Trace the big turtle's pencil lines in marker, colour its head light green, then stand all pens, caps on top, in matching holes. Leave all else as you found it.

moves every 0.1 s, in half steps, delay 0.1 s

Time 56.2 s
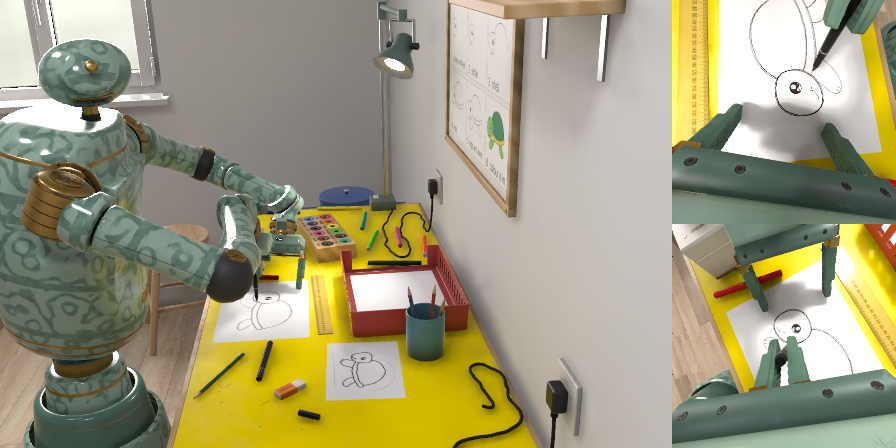C520 R445668641507587550598503480009e446626541 L454686658488582443402500520100e402624727

R502508522
R501510508
R502506504
R503502506
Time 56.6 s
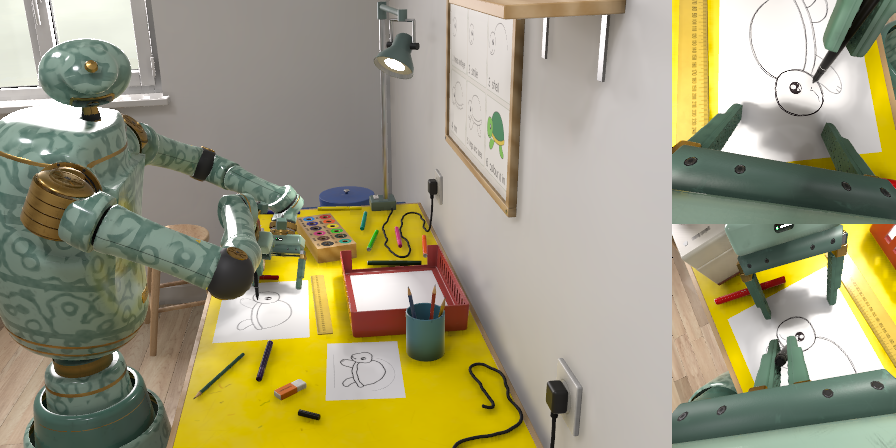C520 R445669645507587550598503480009e445626545 L454686658488582443402500520100e402624727

R503502506
hold
hold
hold
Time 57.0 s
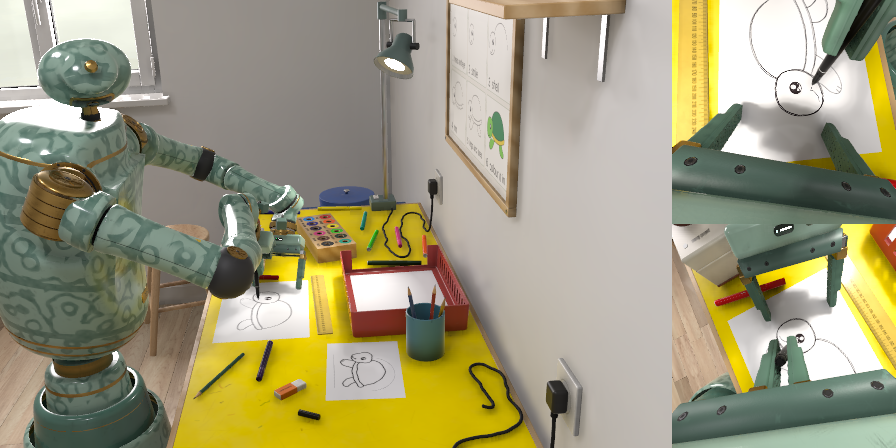C520 R445669645507587549598503480009e445626546 L454686658488582443402500520100e402624727

R501502506
R499502510
R497502508
R494502505
R494502505
